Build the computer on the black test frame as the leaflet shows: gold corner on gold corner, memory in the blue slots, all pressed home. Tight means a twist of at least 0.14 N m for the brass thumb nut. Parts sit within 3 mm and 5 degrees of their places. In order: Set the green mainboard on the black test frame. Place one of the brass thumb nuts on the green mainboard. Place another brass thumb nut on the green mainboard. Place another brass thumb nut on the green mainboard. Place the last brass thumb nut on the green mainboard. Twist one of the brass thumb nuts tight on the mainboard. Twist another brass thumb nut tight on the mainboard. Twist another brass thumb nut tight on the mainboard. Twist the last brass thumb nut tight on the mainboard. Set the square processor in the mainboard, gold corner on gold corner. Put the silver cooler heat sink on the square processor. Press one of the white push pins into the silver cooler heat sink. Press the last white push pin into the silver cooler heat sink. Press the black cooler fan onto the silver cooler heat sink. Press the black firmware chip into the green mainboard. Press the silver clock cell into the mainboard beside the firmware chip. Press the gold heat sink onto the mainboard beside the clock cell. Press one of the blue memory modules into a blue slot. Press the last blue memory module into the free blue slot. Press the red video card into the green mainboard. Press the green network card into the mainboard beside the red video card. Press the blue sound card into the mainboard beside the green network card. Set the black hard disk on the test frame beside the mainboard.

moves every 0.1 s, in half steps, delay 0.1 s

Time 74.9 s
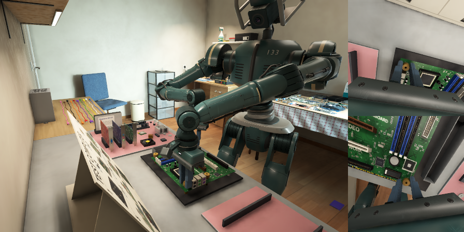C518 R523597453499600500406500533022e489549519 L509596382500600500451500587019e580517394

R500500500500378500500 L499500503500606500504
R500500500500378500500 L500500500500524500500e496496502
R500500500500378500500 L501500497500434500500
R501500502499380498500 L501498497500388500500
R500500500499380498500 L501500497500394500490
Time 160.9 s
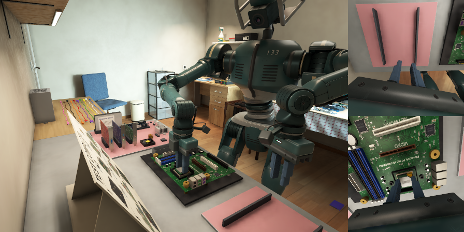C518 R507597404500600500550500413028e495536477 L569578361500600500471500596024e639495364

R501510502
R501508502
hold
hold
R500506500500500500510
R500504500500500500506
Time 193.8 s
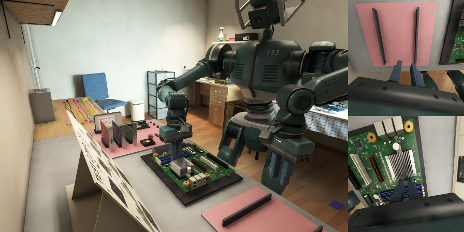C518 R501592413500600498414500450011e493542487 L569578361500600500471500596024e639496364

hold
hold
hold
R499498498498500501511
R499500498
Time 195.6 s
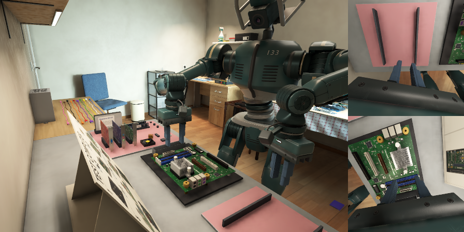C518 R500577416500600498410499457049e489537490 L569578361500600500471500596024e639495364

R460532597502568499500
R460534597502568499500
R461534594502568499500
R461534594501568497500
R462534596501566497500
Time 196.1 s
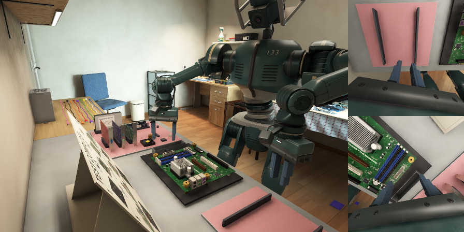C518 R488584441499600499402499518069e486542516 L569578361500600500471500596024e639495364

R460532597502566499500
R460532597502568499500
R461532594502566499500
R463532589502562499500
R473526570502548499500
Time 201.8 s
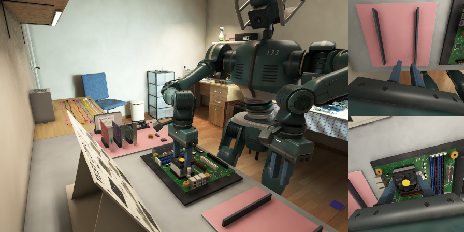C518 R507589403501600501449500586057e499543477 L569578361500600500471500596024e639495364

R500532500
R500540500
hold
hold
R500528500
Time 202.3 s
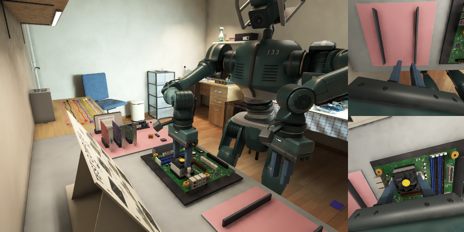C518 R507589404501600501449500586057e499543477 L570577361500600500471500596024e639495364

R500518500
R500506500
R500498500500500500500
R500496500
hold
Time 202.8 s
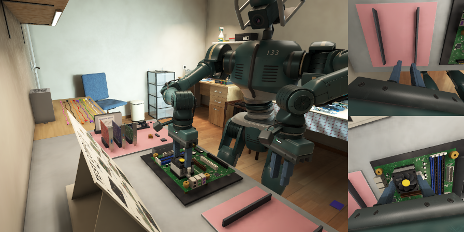C518 R507589403501600501449500586057e499543477 L569578361500600500471500596024e639496364

hold
hold
R500510500
R500522500
R500532500
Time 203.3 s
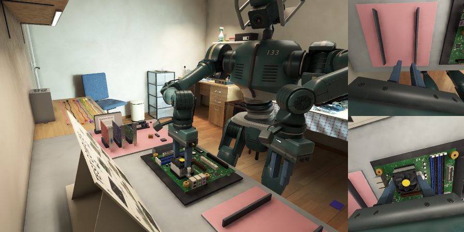C518 R507589403501600500449500586057e499543477 L569577361500600500471500596024e639495364

R500544500
R501554502
R500562500
R500564500
R496506495
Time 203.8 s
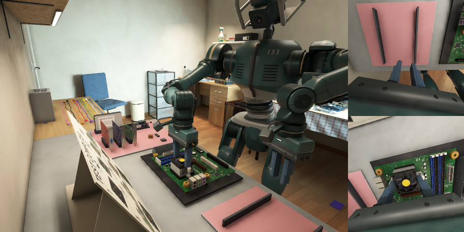C518 R507589404501600501449500586057e499543477 L570577362500600499471500596024e639495364

hold
hold
hold
hold
R498506496
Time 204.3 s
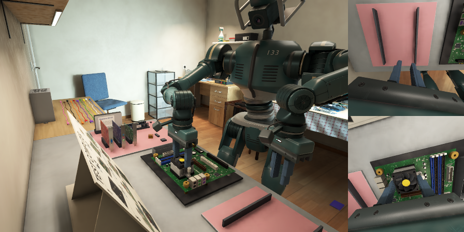C518 R506589403502600501449500586057e499543476 L569577361500600500471500596024e639495364

R499506498
R498504501
R498502501
hold
R501500502
hold
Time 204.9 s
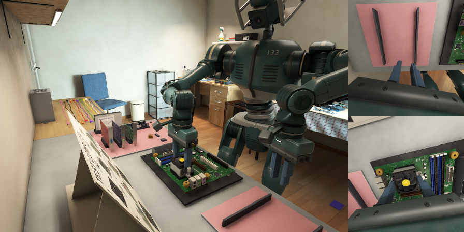C518 R506589403501600501449500586057e499543477 L569578361500600500471500596024e639495364

R501500502
hold
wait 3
R499500503
hold
R499500503
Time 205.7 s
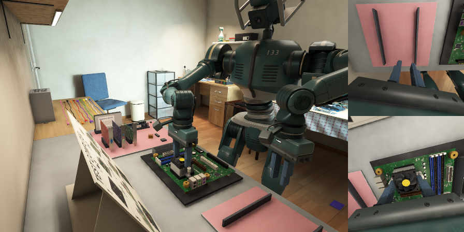C518 R506589404501600501449500586057e499543477 L569578361500600500471500596024e639495364

hold
hold
R498500501500500500511
hold
R500500500
hold
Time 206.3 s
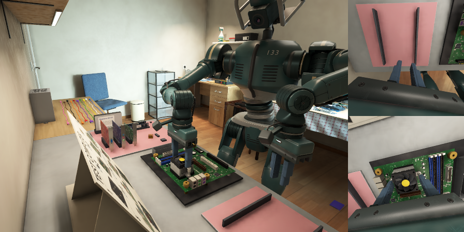C518 R506589404501600501449500586068e498543478 L569578361500600500471500596024e639495364

hold
hold
R500492500
R500484500
R501484502499500503500
R501490502
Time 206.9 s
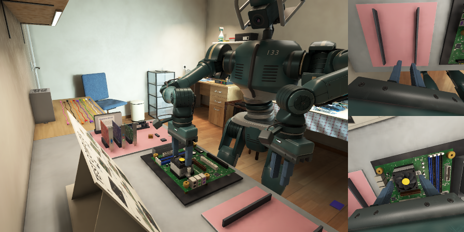C518 R506587404501600501449500586068e498542477 L569578361500600500471500596024e639495364

R499496503
hold
hold
R502500499500500500481
hold
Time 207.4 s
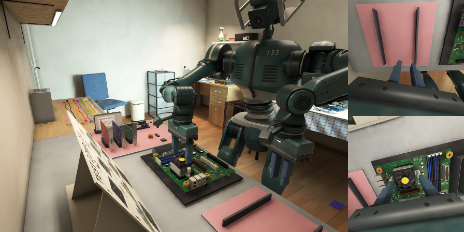C518 R506586404500600500449500586067e498542478 L569578361500600500471500596024e639495364

hold
hold
hold
R500506500
R500512500
R500512500
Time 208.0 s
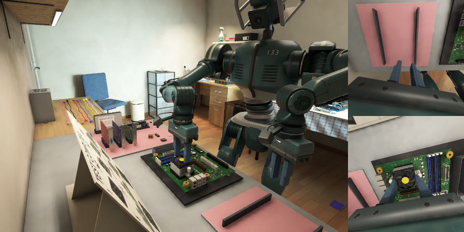C518 R506586404500600500449500586049e498542478 L569578361500600500471500596024e639495364

hold
hold
R500516500
R500526500
R500534500
R500540500
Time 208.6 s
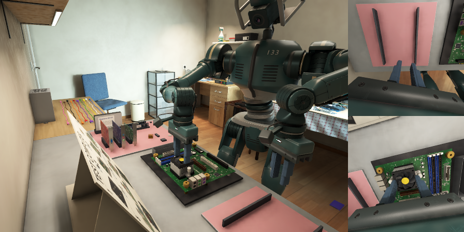C518 R506587404500600500449500586049e498542478 L569577361500600500471500596024e639495364

R499542503
hold
R498530501
R498522501
R500512500
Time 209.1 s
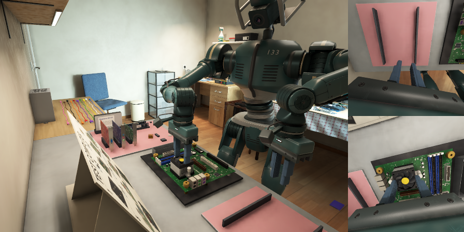C518 R506587404500600499449501586049e498542478 L570577361500600500471500596024e639495364

R500506500
R500504500
hold
hold
R498484501
R495462504500500500503
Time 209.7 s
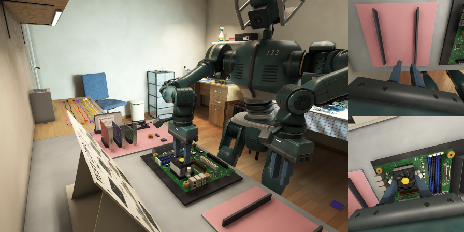C518 R506587404500600500449500586049e498542478 L569578361500600500471500596024e639495364

R482438518500494500500
R465434536500484500500e459446532
R446454557502476499500e449440554
R430480572504470498500
R426496578505466496500 L500502500
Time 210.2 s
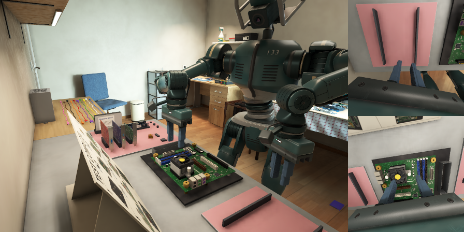C518 R499574411500600500440500580052e490532484 L569577361500600500471500596024e639495364

R424498579503466497500
R424498579504468498500
R424498579504468498500
R425498576504466498500
R424498577504466498500
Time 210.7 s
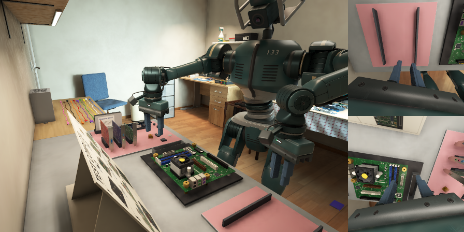C518 R479572432501600503419499558052e482528504 L569578361500600500471500596024e639495364

R424498579504466500500
R424498579504466500500
R424498577504466500500
R424498577504468500500
R424498577503468501500
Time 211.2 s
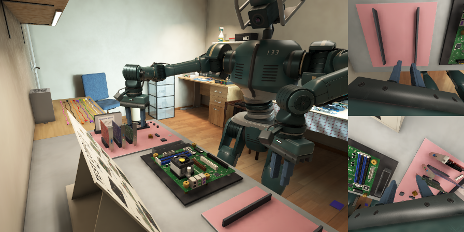C518 R458572453500600507405498530052e480525520 L569578361500600500471500596024e639495364

R424498577503466501500
R424498577504466500500
R422498578504466500500
R422498578503466501500
R424498577503466501500
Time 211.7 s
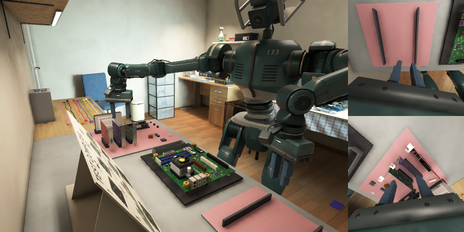C518 R437571473498600510400498500052e481521530 L569578361500600500471500596024e639495364

R424496577503466503500
R423498575503466503500
R423502575503464503500
R427514574503466503500
R443544556503474501500
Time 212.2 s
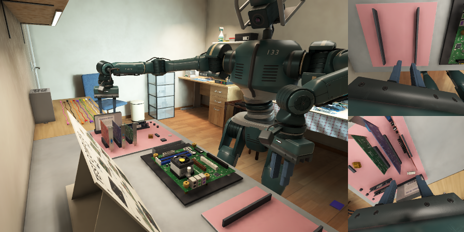C518 R417571494493599510405497469052e481519532 L569578361500600500471500596024e639495364

R464578532503486501500
R484600513
R496600502501498502500
R501578497
R499552498
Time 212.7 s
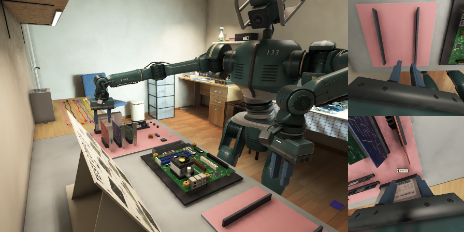C518 R408591502491599511409497458052e481525526 L569578361500600500471500596024e639495364

R500528500
hold
hold
hold
hold
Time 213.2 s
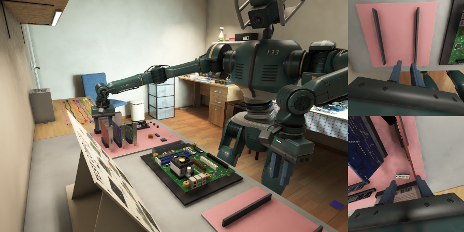C518 R408598502491599511410496457052e481528524 L569578361500600500471500596024e639495364

hold
R499498498
hold
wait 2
R506510500500502500500
R511522500500506500500
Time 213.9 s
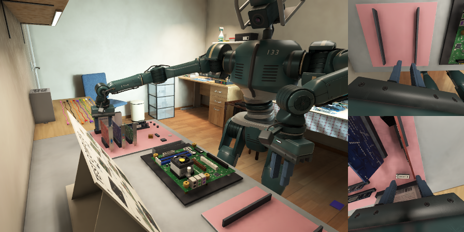C518 R408598502491599511410496457052e481528524 L569578361500600500471500596024e639495364

R509530501
R507530501499504498500
R504524500
R502516499
R500508500
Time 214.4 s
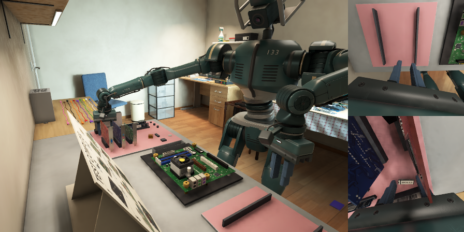C518 R410604502492599511408497461052e482531523 L569578361500600500471500596024e639495364

hold
hold
R500500500501500502483
hold
R500500500500500500500
R500500500
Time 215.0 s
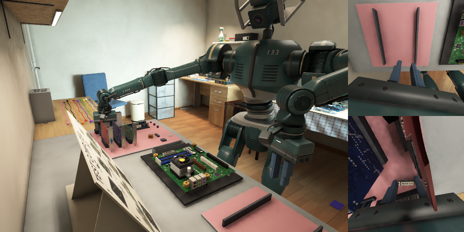C518 R410605502491599511408496461043e482532523 L569578361500600500471500596024e639495364

hold
hold
R500480500
R504462500500504500500
R529458503500518500500
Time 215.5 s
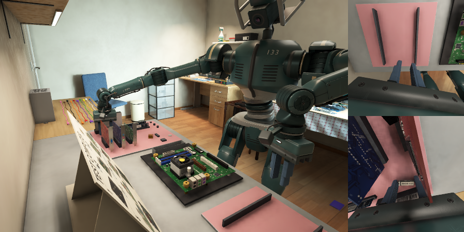C518 R410602502491599511408496461042e482531524 L569578361500600500471500596024e639495364

R561468507499534498500
R589488511499550498500
R606508510499560498500
R612518510499564498500
R612520510499564498500
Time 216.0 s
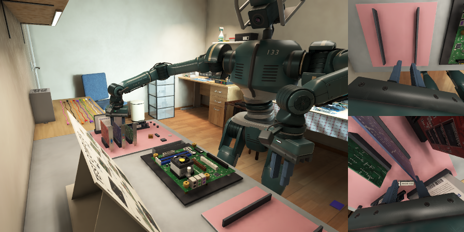C518 R430598504496599514400496500042e485526543 L569578361500600500471500596024e639495364

R610518509499562498500
R604518507499560498500
R582514505499548498500
R556510505499532498500
R529510501499516498500
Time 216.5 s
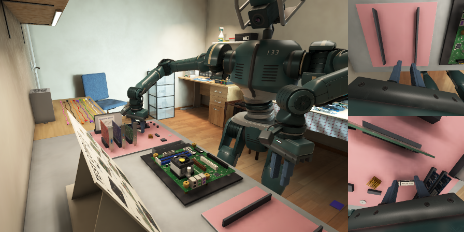C518 R453602506502599514411496545042e491521557 L569578361500600500471500596024e639495364

R509512501
R502514499
R500512500
hold
R498504501500500500510
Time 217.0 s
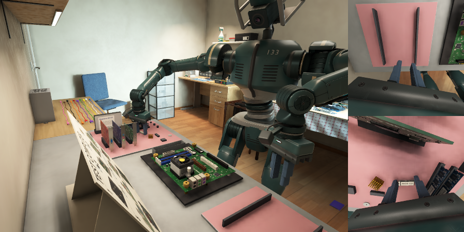C518 R457605507504599513414496551042e491521558 L569578361500600500471500596024e639495364

hold
hold
hold
R502500499
R502492499500496500500
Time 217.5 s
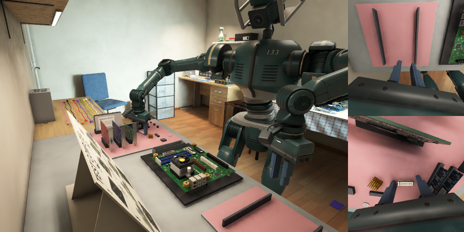C518 R456605507504599513414496551052e491521558 L569578361500600500471500596024e639495364

R500484500500488500500
R498484501496468502500
R500490500494450500497
R501494502493440499500
R501496502493436499500
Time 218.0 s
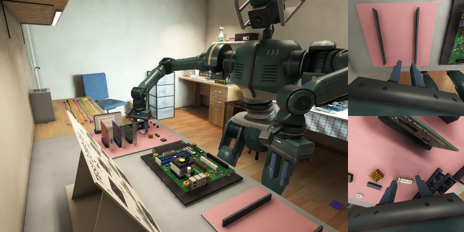C518 R457602507500599511404497526049e492519560 L569578361500600500471500596024e639495364

R501496502491436499500
R501496502493436499500
R501496502492436497500
R501496502492436497500
R501496502494438496500
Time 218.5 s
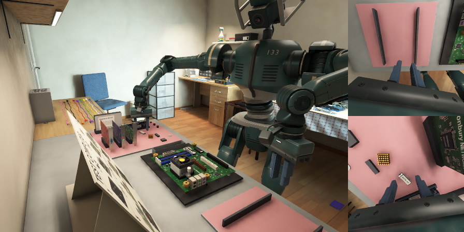C518 R457601508498600504405499468049e494516563 L569578361500600500471500596024e639495364

R503496501496440495500
R503498501497454497500
R503498501497470497500
R500500500499484498500
hold
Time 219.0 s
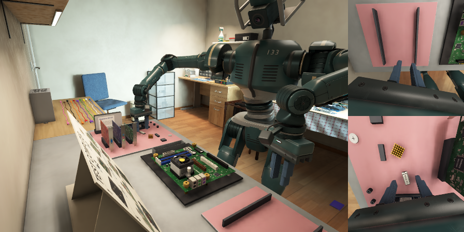C518 R457600508500600500427500432049e495514564 L569578361500600500471500596024e639495364

hold
hold
R502508499500500500478
R502516499
R500518500
R500514500
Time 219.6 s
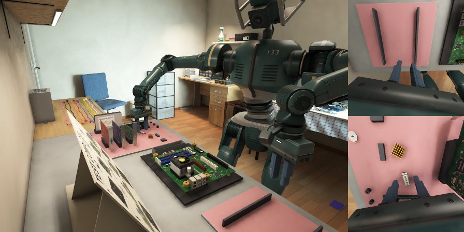C518 R457602508500600500428500431037e494515564 L569578361500600500471500596024e639495364

R500508500
R500504500
hold
R500500500498500501481
hold
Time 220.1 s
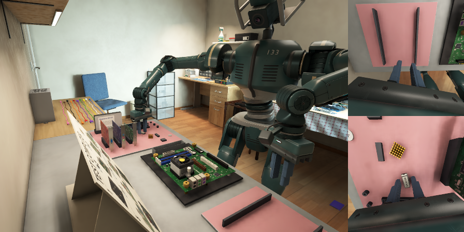C518 R457604508500600500428500431027e494516563 L569578361500600500471500596024e639495364

R500500500500500500500
hold
hold
hold
R502480499
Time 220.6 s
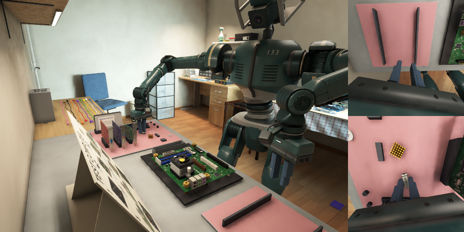C518 R457604508500600500428500431014e494516564 L569578361500600500471500596024e639495364

R506462493
R531460470500502500500
R560474447500506500500
R576484432500508500500
R580488426500508500500
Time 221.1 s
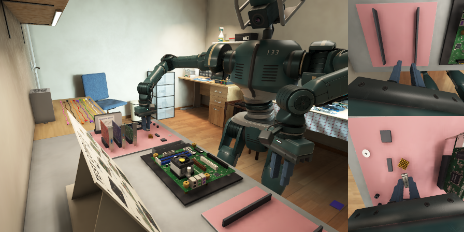C518 R466597500500600500426499433014e495514564 L569578361500600500471500596024e639495364

R580488426499506498500e480526467
R581490428499506498500e477526460
R581490428500508500500e476534453
R581490428500508500500e476540447
R579490429500508500500
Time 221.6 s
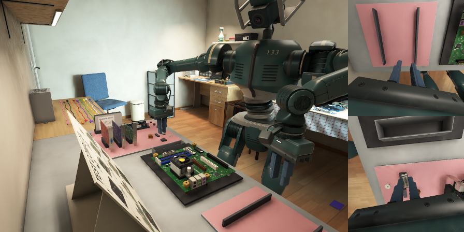C518 R488594480500600499421500438014e490521555 L569578361500600500471500596024e639495364

R578488427500508500500
R580488426499508498500
R580490426499508498500
R580490426500508500500
R579490429500508500500
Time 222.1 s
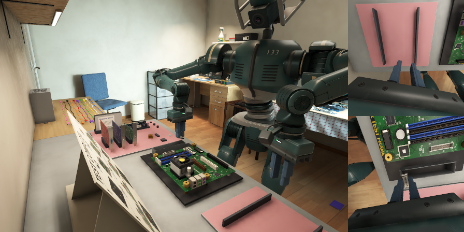C518 R509591461500600499417500444014e485534535 L569578361500600500471500596024e639495364

R577492429500508500500
R572498433500506500500
R550514453500504500500
R525526477
R508522494
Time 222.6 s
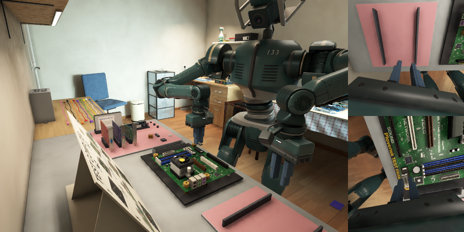C518 R526591446500600500414500449014e487544509 L569578361500600500471500596024e639495364

hold
R500502500
hold
hold
R497508499
R497516497
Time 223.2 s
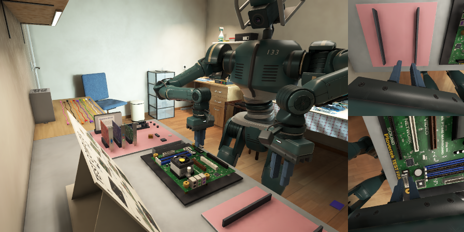C518 R527594445500600499414500449014e488546509 L569578361500600500471500596024e639495364

R497518497
R499514498
R500510500
R500508500
R500506500
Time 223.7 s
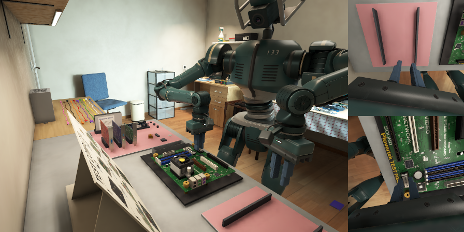C518 R527598444500600499414500449014e489547509 L569578361500600500471500596024e639495364

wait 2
R500512500
R500518500
R500522500
R500526500
R501526502
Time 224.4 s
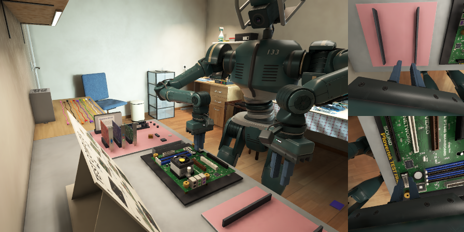C518 R527598444500600499414499449014e489547509 L569578361500600500471500596024e639495364

R501524502
R501516502
R501508502
R501502502
R501496502
R500494500
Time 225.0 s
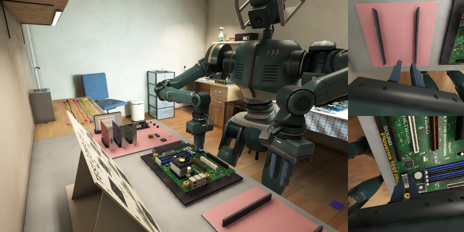C518 R527598444500600499414499449014e489547509 L569578361500600500471500596024e639495364

hold
hold
R500496500500500500511
R501498502
hold
R500504500
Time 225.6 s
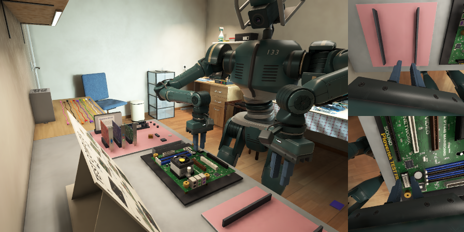C518 R527598444500600499414499449025e489547509 L569578361500600500471500596024e639495364

hold
hold
R500500500
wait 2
R500482500
R498464505500498500504
